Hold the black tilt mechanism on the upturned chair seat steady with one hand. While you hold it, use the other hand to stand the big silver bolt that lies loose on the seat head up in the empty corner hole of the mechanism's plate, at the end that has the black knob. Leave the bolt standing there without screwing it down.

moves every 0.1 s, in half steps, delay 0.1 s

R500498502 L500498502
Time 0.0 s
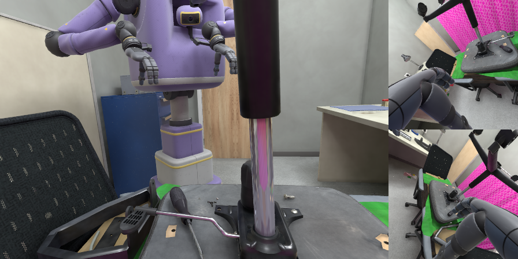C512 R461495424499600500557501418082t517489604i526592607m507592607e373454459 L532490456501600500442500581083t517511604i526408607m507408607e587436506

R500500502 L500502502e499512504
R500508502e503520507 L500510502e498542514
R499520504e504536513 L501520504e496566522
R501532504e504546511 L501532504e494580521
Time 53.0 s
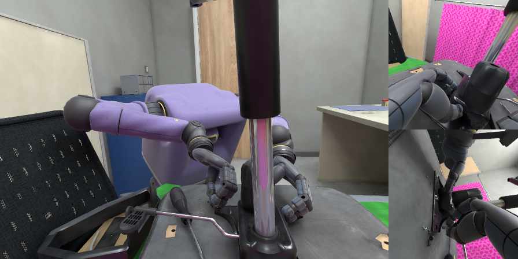C512 R508560346477569431569462438000t517535605i526550606m507550606e430514380 L538561339433557452442500581035t516478605i526427606m507427606e575539452

R503502509481500505500
R501504508489500504500
R501504506
R501502504
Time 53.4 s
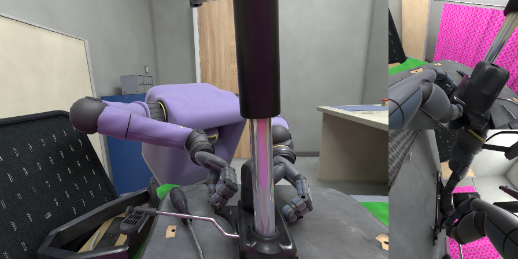C512 R509561347474561425571459442000t517535605i526550606m507550606e433515379 L538561339434557452442500581035t516478605i526427606m507427606e575539452

hold
hold
hold
R501500504
R501502506
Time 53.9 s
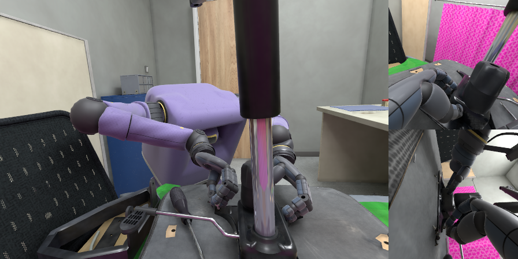C512 R509561347474561425571459442000t517535605i526550606m507550606e434515379 L538561339434557452442500581035t516478605i526427606m507427606e575539452

R501502506
R501502506
R501502504
R501502504
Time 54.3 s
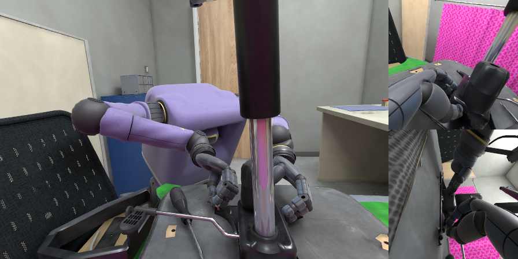C512 R509562348474561425571459442000t517535605i526550606m507550606e434516378 L538561339433557452442500581035t516478605i526427606m507427606e575539452

hold
hold
R500498502
hold
hold
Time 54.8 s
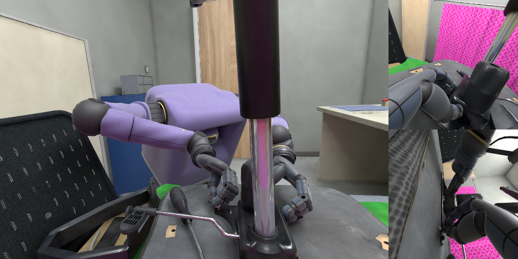C512 R509563349474561425571459442000t517535605i526550606m507550606e435516378 L538561339433557452442500581035t516478605i526427606m507427606e575539452

hold
R499498504
R499500504
hold
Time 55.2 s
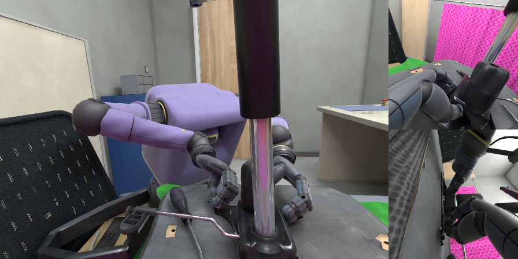C512 R509563349474561425571459442000t517535605i526550606m507550606e435516378 L538561339433557452442500581035t516478605i526427606m507427606e575539452

R500500502
hold
hold
hold
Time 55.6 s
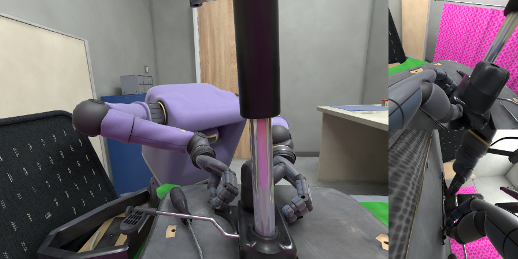C512 R509563349474561425571459442000t517535605i526550606m507550606e435516378 L538561339433557452442500581035t516478605i526427606m507427606e574539452

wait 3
R500500502
R502500502
hold
Rm500501501
R499500504
